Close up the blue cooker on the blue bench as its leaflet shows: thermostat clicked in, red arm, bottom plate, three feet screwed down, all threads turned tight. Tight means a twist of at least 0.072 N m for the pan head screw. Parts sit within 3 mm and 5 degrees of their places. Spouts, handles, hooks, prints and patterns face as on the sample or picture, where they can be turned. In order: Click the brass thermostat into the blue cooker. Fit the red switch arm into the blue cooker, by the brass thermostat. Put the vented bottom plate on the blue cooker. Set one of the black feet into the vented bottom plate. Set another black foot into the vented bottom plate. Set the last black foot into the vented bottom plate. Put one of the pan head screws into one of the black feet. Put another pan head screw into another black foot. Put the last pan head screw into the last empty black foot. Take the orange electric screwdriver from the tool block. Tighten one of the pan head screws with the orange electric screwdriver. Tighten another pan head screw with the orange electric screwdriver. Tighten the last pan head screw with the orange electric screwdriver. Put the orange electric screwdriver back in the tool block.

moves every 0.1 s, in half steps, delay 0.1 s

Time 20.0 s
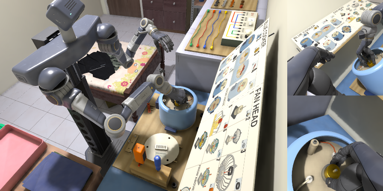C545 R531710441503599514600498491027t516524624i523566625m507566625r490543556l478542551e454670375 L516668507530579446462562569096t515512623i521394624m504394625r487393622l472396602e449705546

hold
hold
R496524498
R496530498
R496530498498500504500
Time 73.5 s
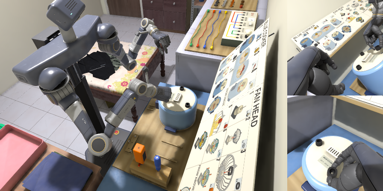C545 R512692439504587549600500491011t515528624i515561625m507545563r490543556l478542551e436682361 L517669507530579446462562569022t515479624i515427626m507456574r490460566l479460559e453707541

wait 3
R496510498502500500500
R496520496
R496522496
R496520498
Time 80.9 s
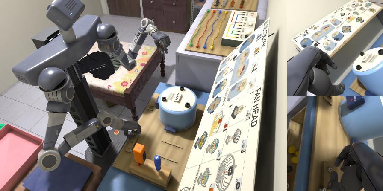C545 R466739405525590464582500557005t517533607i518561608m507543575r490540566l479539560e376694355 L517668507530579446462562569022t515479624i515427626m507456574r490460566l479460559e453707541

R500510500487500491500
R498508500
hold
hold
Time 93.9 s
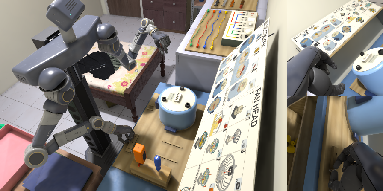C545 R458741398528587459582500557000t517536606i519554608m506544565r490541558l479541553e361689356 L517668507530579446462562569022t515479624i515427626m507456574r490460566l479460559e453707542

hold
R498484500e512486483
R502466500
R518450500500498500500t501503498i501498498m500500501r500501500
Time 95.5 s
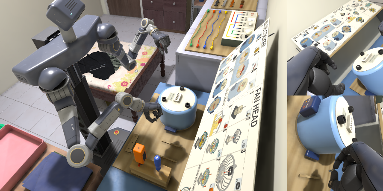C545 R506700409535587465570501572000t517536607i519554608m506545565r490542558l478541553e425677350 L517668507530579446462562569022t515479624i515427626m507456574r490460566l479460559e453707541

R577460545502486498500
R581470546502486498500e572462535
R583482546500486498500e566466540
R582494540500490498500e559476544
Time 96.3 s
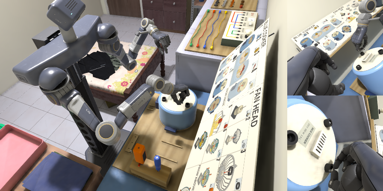C545 R538694426540587471558500581000t517536607i519554608m506545565r490542558l478542552e450666366 L517669507530579446462562569022t515479624i515427626m507456574r490460566l479460559e453707541

R502502498t501504498
Rt501503498i500497498m500500501r500500501l501499501
Rm500499502r500499501
Ri500497499r500499502l501499502
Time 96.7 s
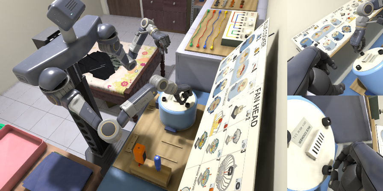C545 R539695426541587471558500582000t518536607i519554608m506545565r490542558l478541553e450666366 L517668507530579446462562569022t515479624i515427626m507456574r490460566l479460559e453707541

hold
R502500500
R512500499
R514498499
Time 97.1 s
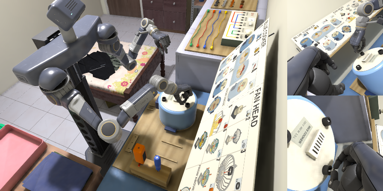C545 R541695426541587471558500582000t518536606i519554609m506544567r490541560l479540555e451666367 L517668507530579446462562569022t515479624i515427626m507456574r490460566l479460559e453707541

R508498497
R502502498
R498506498
R496508498
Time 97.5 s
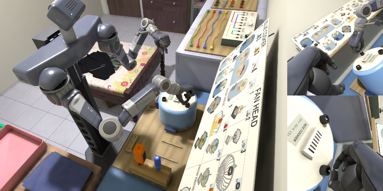C545 R542696426541587471558500582000t518536606i519554609m506544567r490541560l479540555e451666368 L517669507530579446462562569022t515479624i515427626m507456574r490460566l479460559e453707541

R496508500
R498510500
R498510500
R498506498
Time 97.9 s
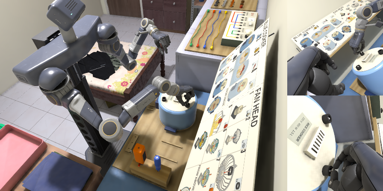C545 R542698426541587471558500582000t518536606i519554609m506544567r490541560l479540555e451667368 L517669507530579446462562569022t515479624i515427626m507456574r490460566l479460559e453707541

hold
hold
hold
hold
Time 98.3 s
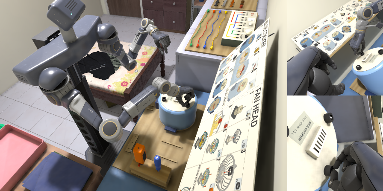C545 R542699425541587471558500582000t518536606i519554609m506544567r490541560l479540555e451667368 L517669507530579446462562569022t515479624i515427626m507456574r490460566l479460559e453707541

hold
R496496498
hold
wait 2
Rt500501500i500498499
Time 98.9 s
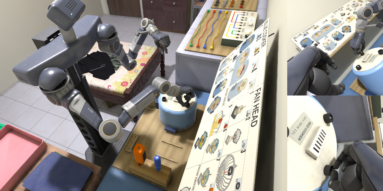C545 R542698425541587471558500582000t518536606i519554609m506544567r490541560l479540555e451667368 L517669507530579446462562569022t515479624i515427626m507456574r490460566l479460559e453707541

Rt500499500i500499500
Rt500498500i500502500
Rt500497500i500504500
Rt500496500i499507500m500500502r500500501l500500501
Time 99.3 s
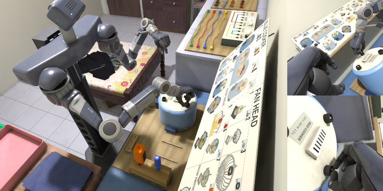C545 R542698425541587471558500582001t518534606i519556609m506544567r490541560l479540555e451667368 L517669507530579446462562569022t515479624i515427626m507456574r490460566l479460559e453707541

Rt500499500m500499503r500500502l500499502
Ri499503499m500500505l500498503
Ri500501499m500500502r500500502
Rm500500502r500500502l500500502
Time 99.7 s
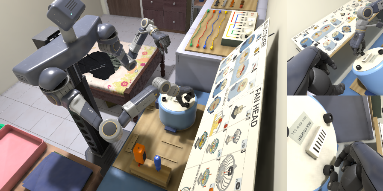C545 R542698425541587471558500582005t518533606i518562608m506543571r490541563l478538558e451667368 L517669507530579446462562569022t515479624i515427626m507456574r490460566l479460559e453707541

Rm500500502r500500502
Rr500500502l501500501
Rm500500502l501500501
R496490498r500499501
R492478497r500499501
R475474488502502502500m500501501
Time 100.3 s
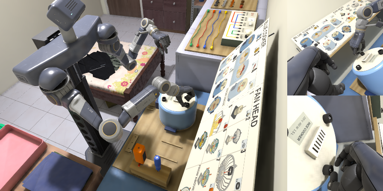C545 R541696425541587471558500582005t518533606i518562608m506543574r490540565l479539559e451666367 L517669507530579446462562569022t515479624i515427626m507456574r490460566l479460559e453707541

R451480473505504508500
R430490461509506509500e459506454
R415498454509508511500
R409506451509508513500
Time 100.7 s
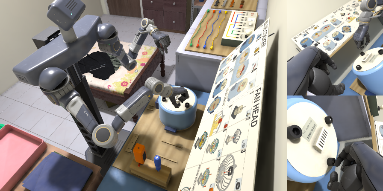C545 R525694417533591474562500579005t518533606i518562608m506544574r490540566l479539559e442668358 L517668507530579446462562569022t515479624i515427626m507456574r490460566l479460559e453707541

R409516453509508513500
R411526455509508513500
R413536454509506511500e418536466
R415544456509506511500
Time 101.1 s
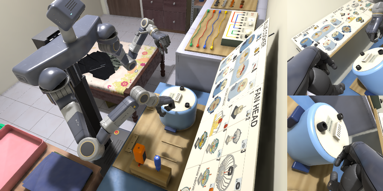C545 R508700408525594479565499576005t518533606i518562608m506544574r490540566l479539559e425676349 L517669507530579446462562569022t515479624i515427626m507456574r490460566l479460559e453707541

R417548458507506511500
R419552458507506509500
R421554458507506507500
R424556459505504508500e396536504
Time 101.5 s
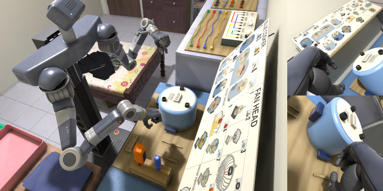C545 R491711399518597484569499573005t518533606i518562608m506544574r490540566l479539559e404686348 L517668507530579446462562569022t515479624i515427626m507456574r490460566l479460559e453707541

R426558459505502506500e397528512
R426560459505502506500
R426558459502504504500
R426556461502502504500
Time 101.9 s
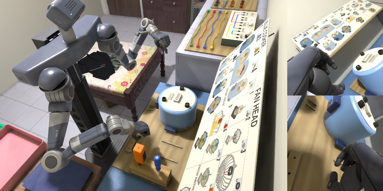C545 R474724390515598486570499571005t518533606i518562608m506544574r490540566l479539559e380693353 L517668507530579446462562569022t515479624i515427626m507456574r490460566l479460559e453707541

R428554461502502504500
R440546466
R457534476
R474522484
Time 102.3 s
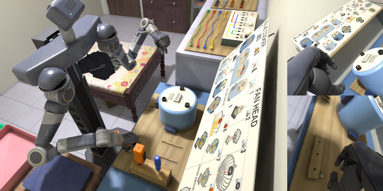C545 R462734383514598487571499571005t518533606i518562608m506544574r490540566l479539559e363693360 L517668507530579446462562569022t515479624i515427626m507456574r490460566l479460559e453707541

hold
R496500498
hold
hold
R498506502491500493500e486498505
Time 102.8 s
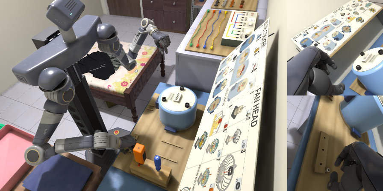C545 R460735383513598487571500571005t518533606i518562608m506544574r490540566l479539559e361693360 L517668507530579446462562569022t515479624i515427626m507456574r490460566l479460559e453707541

R498514504482500482500e473490509
R498516504478500476500e465482508
R498514504476500476500e467482507
R498514504478500478500e473486509
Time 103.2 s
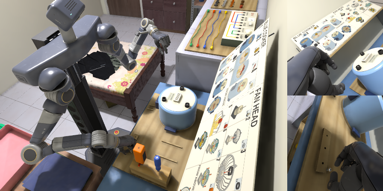C545 R461738383526593474571500571005t518533606i518562608m506544574r490540566l479539559e355690362 L517668507530579446462562569022t515479624i515427626m507456574r490460566l479460559e453707541

R498514504482500482500e481490508
R498510504e492490499
R498508502498500496500e501490492
hold
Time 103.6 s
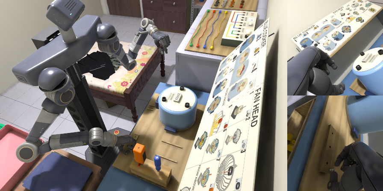C545 R461741383535587465571500571005t518533606i518562608m506544574r490540566l479539559e352687362 L517668507530579446462562569022t515479624i515427626m507456574r490460566l479460559e453707541

hold
hold
Rt500505500i501495500
R500498500e505494489
Ri500495500e505490487
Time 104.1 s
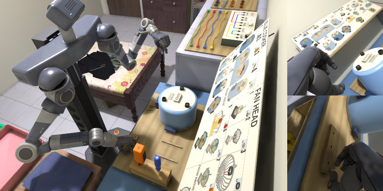C545 R461741383535587465571500571000t518536606i519558608m506544575r490540566l479539559e353687361 L517668507530579446462562569022t515479624i515427626m507456574r490460566l479460559e453707541

Ri500495500
Rt500497499i500499499
Rt500500498i500498498m500500498r500500499l500500499
Ri501497498m500500497r500500497l500500497
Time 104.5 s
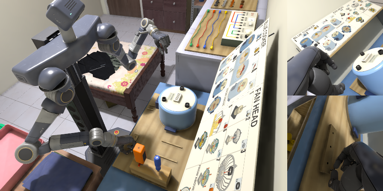C545 R462741383535587465571500571000t518536606i519555607m507544574r490540565l479539559e353686360 L517668507530579446462562569022t515479624i515427626m507456574r490460566l479460559e453707541

Rt500503499i500496499m500500497l501500497
Rm500500497r500500497
Rt500502499i500498499m500500497r500500497l501501498
Ri500499499m500500497l500501498
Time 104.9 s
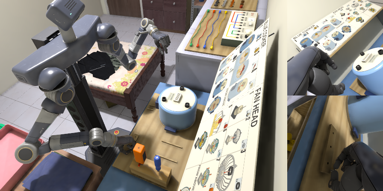C545 R462741383535587465571500571000t517535606i519554607m507544570r490540562l479539556e353686360 L517668507530579446462562569022t515479624i515427626m507456574r490460566l479460559e453707541

Rt501502499r500501498
hold
Rr500501500
hold
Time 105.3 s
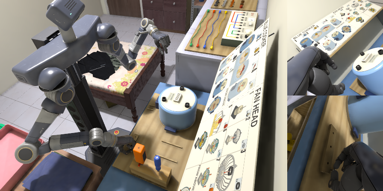C545 R462741383535587465571500571000t518536606i519555607m507544568r490541560l479540554e353686360 L517668507530579446462562569022t515479624i515427626m507456574r490460566l479460559e453707541

hold
hold
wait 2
R500486504e507492487
R507470509e518488474
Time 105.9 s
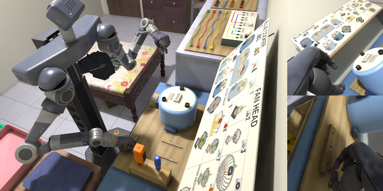C545 R462740383535587465571500570000t518536606i519555607m507544568r490541560l479540554e353685359 L517668507530579446462562569022t515479624i515427626m507456574r490460566l479460559e453707541

R523458526500498500500
R539450544500496500500
R550442557500494500500
R555436565500494500500
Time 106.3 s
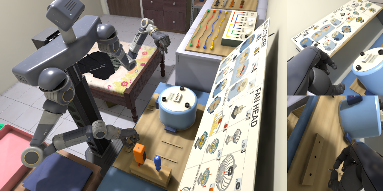C545 R470729392536587466569500572000t518536606i519555607m507544568r490541560l479540554e365691356 L517668507530579446462562569022t515479624i515427626m507456574r490460566l479460559e453707542

R555432567500492500500
R555432565500492500500e620546518
R553434567500494498500
R551434567498494498500
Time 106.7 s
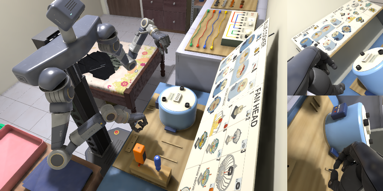C545 R482715406538587468565500576000t518536606i519555607m507544568r490541560l479540554e392700359 L517668507530579446462562569022t515479624i515427626m507456574r490460566l479460559e453707541

R551434569498492500500t500503499i500498500
R553436571500492500500
R556440575502492498500m500500499l500501500
R558446577502494498500t500503499i500497499r499500499e619448522
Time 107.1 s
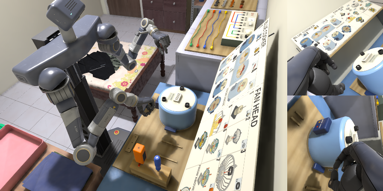C545 R496700424539587470561500580000t517536606i519555608m507544568r490541560l479540554e422694361 L517669507530579446462562569022t515479624i515427626m507456574r490460566l479460559e453707541

R558458579500494498500i501496498l500501499e606448532
R556470575500494498500t501504498m500500499e587458542
R544486558t501505498m500500498r500501498l500500499e558474536
R530498539l500500499
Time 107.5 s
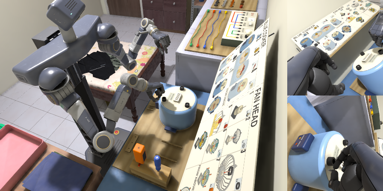C545 R507695437540587471558501581000t517536606i519554608m507544566r490542559l478541553e441684369 L517669507530579446462562569022t515479624i515427626m507456574r490460566l479460559e453707541

R514500517500498498500
R500500504m500501499
hold
hold
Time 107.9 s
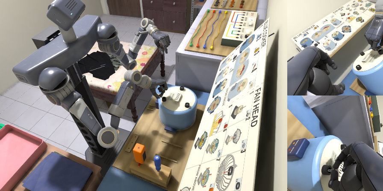C545 R509695440540587471558500582000t517536607i519554608m507545565r490542558l478541553e443683371 L517668507530579446462562569022t515479624i515427626m507456574r490460566l479460559e453707541

hold
hold
R500500498501500492500
R502500498502500484500
R504500498502500478500
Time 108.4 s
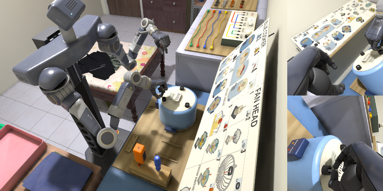C545 R510695440547583472558495582000t517536607i519554608m507545565r490542558l478541553e441685370 L517669507530579446462562569022t515479624i515427626m507456574r490460566l479460559e453707541

R504500498500500476500
R504500498500500476500
R504500498500500480500
R502500500501500488500
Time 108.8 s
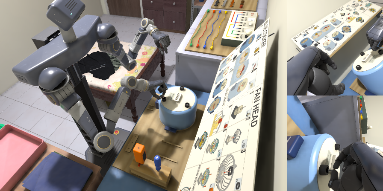C545 R512695439560575472556486582000t517536607i519554608m507545565r490542558l478541553e436691369 L517668507530579446462562569022t515479624i515427626m507456574r490460566l479460559e453707541

hold
hold
hold
R496504498
R496508498
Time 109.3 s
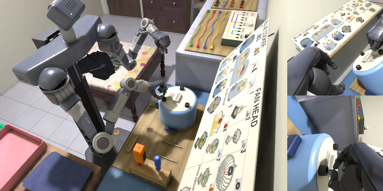C545 R512695439560575472556486581000t517536607i519554608m507545565r490542558l478541553e435691369 L517669507530579446462562569022t515479624i515427626m507456574r490460566l479460559e453707541

R496508498
R498508498
R498510500
R498508500
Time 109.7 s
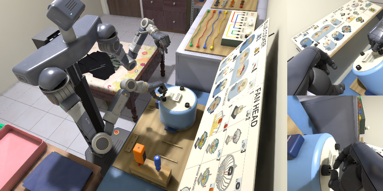C545 R512698439560575472556486581000t517536607i519554608m507545565r490542558l478541553e434693369 L517669507530579446462562569022t515479624i515427626m507456574r490460566l479460559e453707541

R498504498
hold
hold
hold
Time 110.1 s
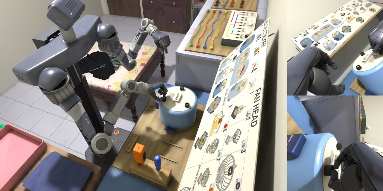C545 R512698439560575472556486581000t517536607i519554608m507545565r490542558l478541553e433693370 L517669507530579446462562569022t515479624i515427626m507456574r490460566l479460559e453707541

hold
hold
R496498498
hold
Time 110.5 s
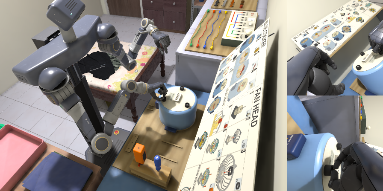C545 R512698439560575472556486581000t517536607i519554608m507545565r490542558l478541553e433693369 L517669507530579446462562569022t515479624i515427626m507456574r490460566l479460559e453707541

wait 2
Rt501502499i500498499
Rt500500499i500499500
Rt500498500i500502500
Rt500497500i500503500
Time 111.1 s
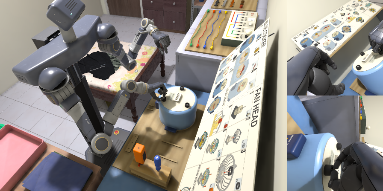C545 R512698439560575472556486581000t517535606i519554608m507545565r490542558l478541553e433693369 L517669507530579446462562569022t515479624i515427626m507456574r490460566l479460559e453707541

Rt500495501i499507500m500500501r500500501l500500501
Rt500498500m500499505r500499504l500499503
Rm500499505r500499505l501499504
Rt500501500m500499505r500498503l501499503
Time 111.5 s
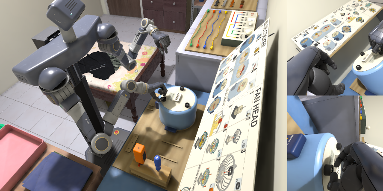C545 R512698439560575472556486581006t517532606i518561608m507544568r490541561l478540555e433693369 L517669507530579446462562569022t515479624i515427626m507456574r490460566l479460559e453707541

Rm500500504r500499503l501499502
Rr500500502l500500502
Rr500500502l500500502
R498496498
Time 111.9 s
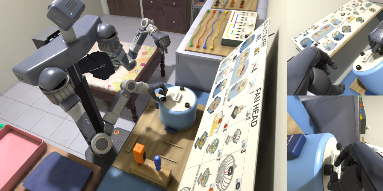C545 R512698439560575472556486581005t517533607i518562608m507544573r490540565l478539559e433693369 L517669507530579446462562569022t515479624i515427626m507456574r490460566l479460559e453707541

R498492498m499500501r500500501
R498486500r500500501
R496480500m500500501
R496470498m500500501
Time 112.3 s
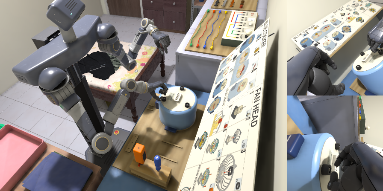C545 R512696439560575472556486581005t517533607i518562608m506544573r490540566l478539559e434692369 L517669507530579446462562569022t515479624i515427626m507456574r490460566l479460559e453707541

R498466498
R498468500
R496476500
hold
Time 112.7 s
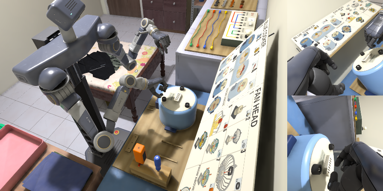C545 R512689439560575472556486581005t517533607i518562608m506544574r490540566l478539559e438689369 L517669507530579446462562569022t515479624i515427626m507456574r490460566l479460559e453707541

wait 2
Rt500499501i500501502m500500501
Rt501493508i499510511m500501512r500499505l501499501
Rt501479517i498525517m499509532r499501525l501497515
Rt501464515i502533512m498538546r497526550l499510538
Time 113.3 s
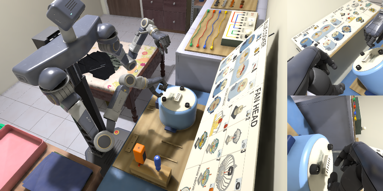C545 R512689439560575472556486581013t518528612i517569617m506543582r490539570l479538560e438688369 L517669507530579446462562569022t515479624i515427626m507456574r490460566l479460559e453707541

Rt499467508i504528504m498559536r498558548l494543546
Rt497477500i502517499m499551516r499558527l492564526
Ri502508498m500524501r500540504l493551503
Rm500509499r500517498l499522494
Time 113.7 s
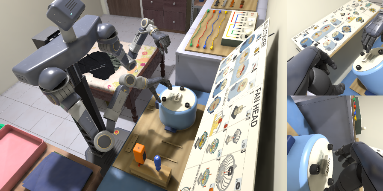C545 R512689439560575472556486581096t516490624i520604625m504602626r488595624l472590609e438688369 L517669507530579446462562569022t515479624i515427626m507456574r490460566l479460559e453707541

Rl501508496
Rl501504498 Lt500501500i500499500
Lt499508501i501491501m499501510r500501505l500501501
Lt499519501i502481501m498486534r499499525l501504513
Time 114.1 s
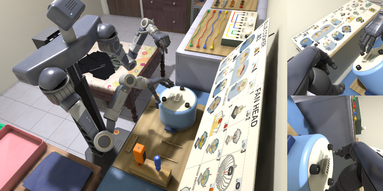C545 R512689439560575472556486581096t516488623i521601626m504607625r488606622l472604602e438688369 L517669507530579446462562569023t515480624i515426626m507456575r490460566l479460559e453707541

Lt500527499i503476500m497456547r497473550l499491538
Lt501524497i503481498m498442536r498440547l495458546
Li504487497m500460514r499441526l491438528
Lt500507499i503493498m501479501r500467505l495450505
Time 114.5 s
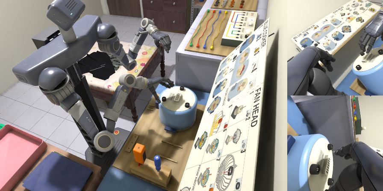C545 R512689439560575472556486581096t516488623i521601626m504607625r488606622l472604602e438688369 L517669507530579446462562569089t515508624i519400626m503408626r487419622l476436607e453707541

Lm500490500r500486498l499475494
Lm500493500r500492499l500490495
Ll500495497
hold
